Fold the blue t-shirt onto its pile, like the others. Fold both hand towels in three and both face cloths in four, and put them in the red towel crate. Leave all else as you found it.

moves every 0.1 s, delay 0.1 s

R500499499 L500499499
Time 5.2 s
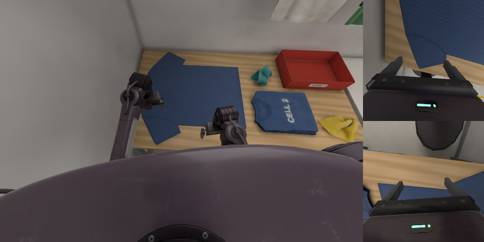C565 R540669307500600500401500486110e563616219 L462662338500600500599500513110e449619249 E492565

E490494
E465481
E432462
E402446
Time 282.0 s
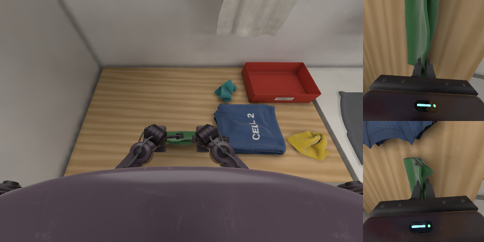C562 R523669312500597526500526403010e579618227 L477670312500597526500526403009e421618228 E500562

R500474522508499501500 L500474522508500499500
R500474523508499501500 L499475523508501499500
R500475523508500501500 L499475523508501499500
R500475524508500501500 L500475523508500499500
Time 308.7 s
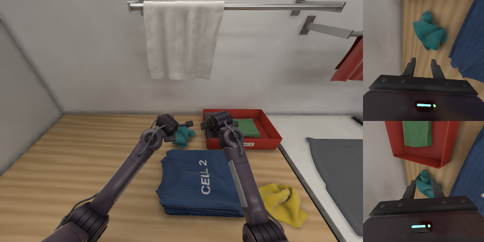C540 R531627384490576564508564424040e555620267 L487627379498576565508564424040e436615276 E500540

R496491498509501502500 L492491501509506496500
R495488497512501502500 L490489502512508496500
R494486497514501503500 L488486503514509496500
R494485498515501503500 L488485503516510496500
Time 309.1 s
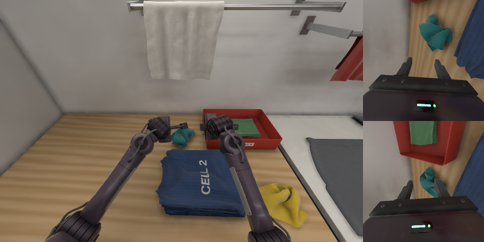C540 R530623383489567573505574433064e559623263 L483624380507567574505574432067e430618270 E500540

R494484498516501503500 L489484504517510496500
R495484498517500503500 L490484504517508497500
R496484498517500502500 L491484503517506499500
R498484499517500501500 L493484503517504500500
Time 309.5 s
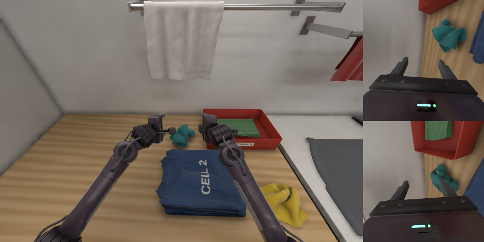C540 R527617383487547587501588453079e568624258 L478617382522546586501588452080e420619263 E500540

R499484499517500500500 L495484503517502500500
R500483499517501500500 L497484502517500500500
R502482500517501500500e502501494 L497483501518499500500
R503483500518501500500e500502495 L497482501518498500500
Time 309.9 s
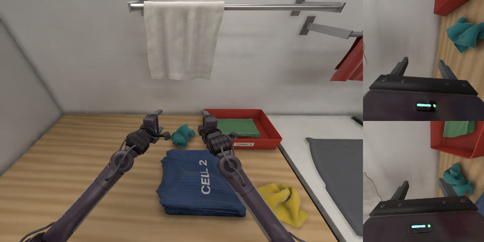C540 R526610383487523596500597477079e574624254 L476610384525523594499597476080e413618259 E500540

R503483500518502500500e500501498 L497483501517497500500
R503483501517503500500 L498483501517497500500
R503483502517503500500 L498482501518497499500
R503482502518503500500 L498482501518496499500
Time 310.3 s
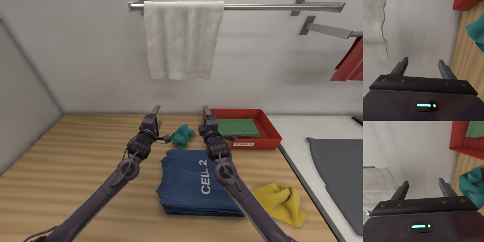C540 R528602384490497599500600503079e574625252 L474602385522497598500600503080e413619258 E500540

R504481502518503500500 L498482501517495499500
R503482502517502501500 L499482501517496499500
R502482502517502501500 L499482502518496499500
R502482503518503501500 L499482503518496498500
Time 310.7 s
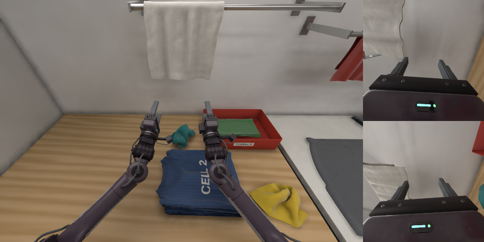C540 R529595385494471595500596529079e571625254 L474595386516471594500596529080e419620259 E500540

R502482504518503501500 L500482503517496498500
R501483505517502501500 L500482504517496498500
R500482505517501501500 L500482506517497498500
R500482507516501501500 L500483507517497497500
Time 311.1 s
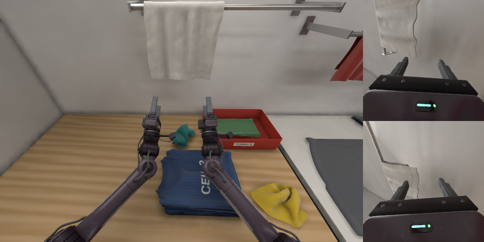C540 R529587387498446584501584554079e566623260 L473587388509446584501584554080e428621264 E500540

R501484509515501501500 L500484508516497497500
R500486508513501501500 L500486508513497498500
R500489506510501501500 L500489506510498498500
R499492502507500500500 L500492503506499498500
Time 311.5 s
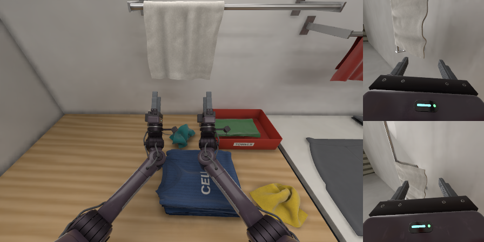C540 R529581391500428570501570572079e557619269 L473581392503428569501569572080e440617273 E500540

R499494500504500500500 L500495500504499499500
L500496499
hold
R501500499500500500500
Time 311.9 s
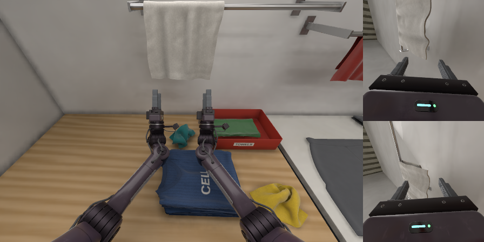C540 R529578392501423564501564577079e554617273 L474578393501423564501564577080e445615276 E500540

hold
R500499500501500500500 L499499499
R499497504502500500500 L499497503502500500500
R497495508504500500500 L499494509504500500500
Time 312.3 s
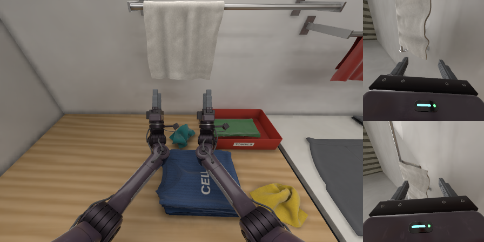C540 R529578393501423564501564577079e554617273 L473578393501423564501564577080e445615276 E500540

R497492514505500500500 L500490515505500500500
R496489518505500500500 L501488517505500500500
R497486517504500500500 L502485516504500500500
R499483514 L501482514
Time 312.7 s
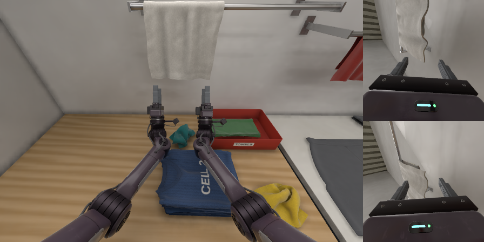C540 R528575399500419558501558581079e547609282 L473575400501419559501559581080e453608284 E500540

R501480511 L500479512
R500479510 L499478510
R500481508 L500482507
R501486505 L500486505
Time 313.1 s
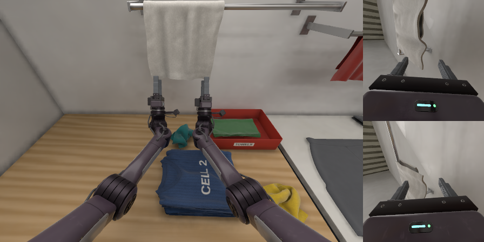C540 R528568406500418557501557582079e544602288 L474567406501418557501557582080e456600290 E500540

R501492501
L499496498
hold
hold
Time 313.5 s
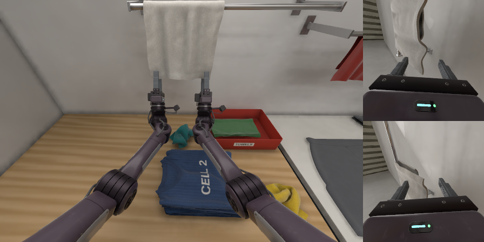C540 R528564407500418557501557582079e544600289 L474564408501418557501557582080e456598291 E500540

hold
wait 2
R502499497
L499498496
hold
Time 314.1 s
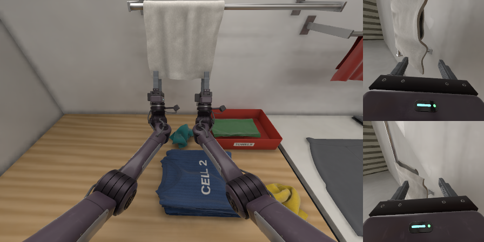C540 R528564407500418557501557582079e545600289 L474564408501418557501557582080e456599291 E500540

hold
hold
R500498498500500500495 L500498498500500500495
hold
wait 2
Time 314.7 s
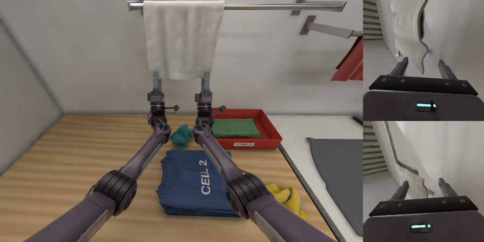C540 R528564407500418557501557582079e545600289 L474564408501418557501557582080e456599291 E500540

hold
R501498497500500500495 L499498497500500500495
hold
R501499497500500500495 L500499497500500500495
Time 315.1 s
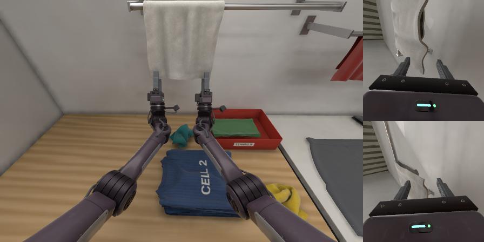C540 R528564407500418557501557582069e545601289 L474564408501418558501558582070e455599291 E500540

R500499498
R500499498500500500495 L499498497500500500495
hold
R501498497500500500495 L499498498500500500495
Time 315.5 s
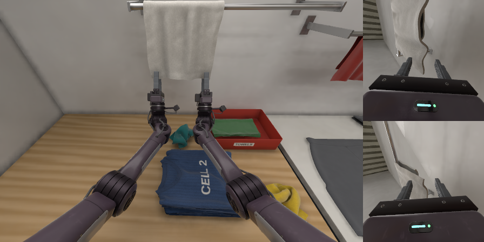C540 R528564407500418558501558582059e545600289 L474564408501418558501558582060e455599291 E500540

hold
R501498498501500500495 L500498497500500500495
hold
R500498497500500500495 L499499497501500500495
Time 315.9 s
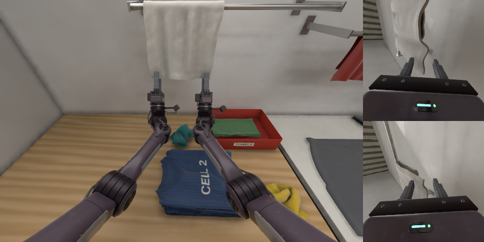C540 R528564408501418557501557582049e544600289 L474564408501418558501558582050e455599291 E500540

R500499497
R501499497500500500495 L500498497500500500495
hold
R500498498500500500495 L499498498500500500495
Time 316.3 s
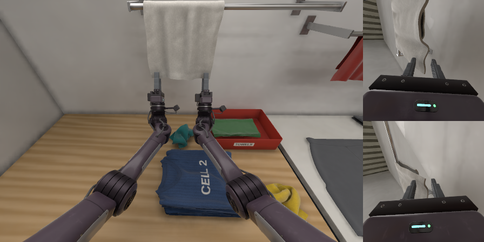C540 R528564407501418557501557582039e545600289 L474564408501418557501557582040e456599291 E500540

R500498498
R500498497500500500495 L500498497500500500495
R501499497
R501499498500500500495 L499498497500500500495
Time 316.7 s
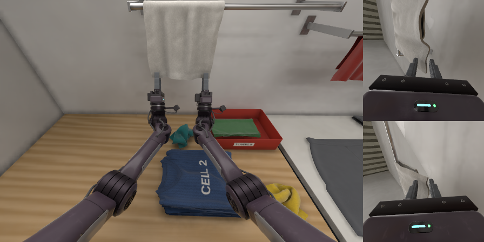C540 R528564407501418557501557582029e545600289 L474564408501418557501557582030e456599291 E500540

hold
R500498497500500500495 L500499498500500500495
hold
R501499498500501500495 L500498497500500500495
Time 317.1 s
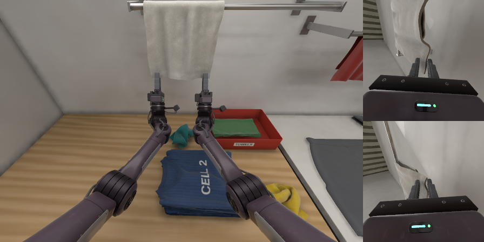C540 R528564407501418557500557582019e545601289 L474564408501418558501558582020e456599291 E500540

L499498497
R500498497500500500495 L499498497500500500495
L499498497
R501498497500500500497 L499498497500500500497
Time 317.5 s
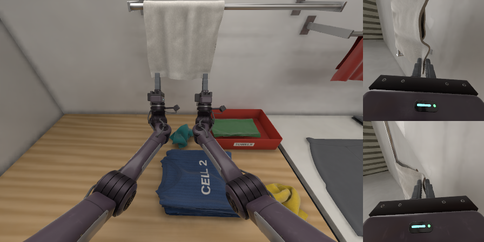C540 R528564407501418558501558582009e544600289 L474564408501418558501558582010e456599291 E500540

hold
R501499498500500500497 L500499498500500500497
hold
hold
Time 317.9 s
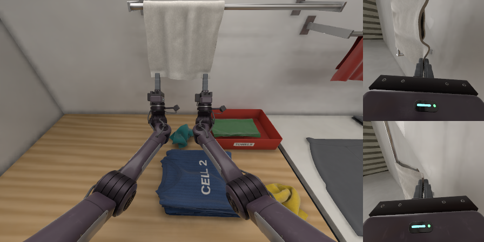C540 R528564407501418558501558582003e545601289 L474564408501418558502558582003e455599291 E500540

L499498497
hold
R500498497501500500505 L499498497501500500505
hold
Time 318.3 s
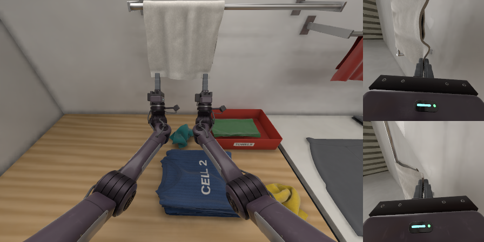C540 R528564407501418557501557582003e545601289 L474564408501418558502558582003e455599291 E500540

hold
hold
hold
hold
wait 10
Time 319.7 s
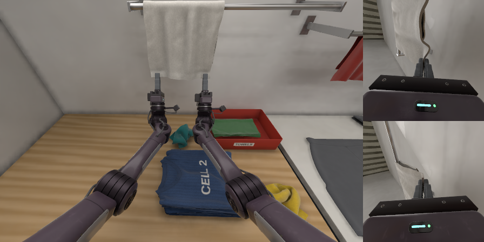C540 R528564407501418557501557582003e544600289 L474564408501418557502557582003e456599291 E500540

hold
R502498495497500500490 L498497495497499501490
R502497492494500500500 L498497491494499501500
R502495485491500500500 L498496484491500500500
R501493479487500500500e533523480 L498494479487500499500e461521481
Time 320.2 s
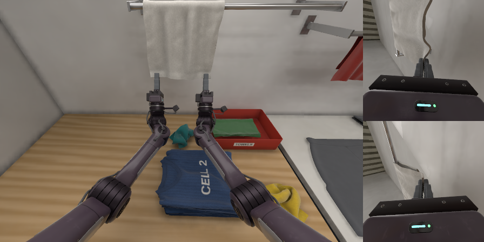C540 R528564405501422562501562578003e548604286 L473563406501422562500562578003e451603288 E500540

R500492476484500500500 L499493476484500500500
R500490475484500500500 L500492475484500500500
R500489474484500500500 L500490475484501500500
R501488474485500500500 L499488475485501500500
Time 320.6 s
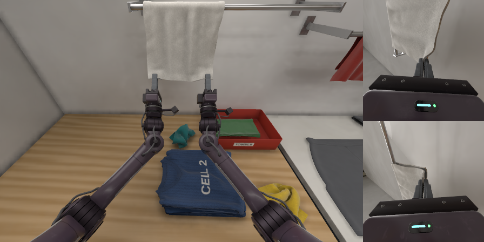C540 R529560396501439579501579561003e563614276 L473560396500439579501579561003e433612279 E500540

R502486474485499500500 L498486474486501501500
R502483474486499500500 L498484473486501501500
R502480473487498499500 L498480473486501501500
R502478473487497499500 L499478473487502501500
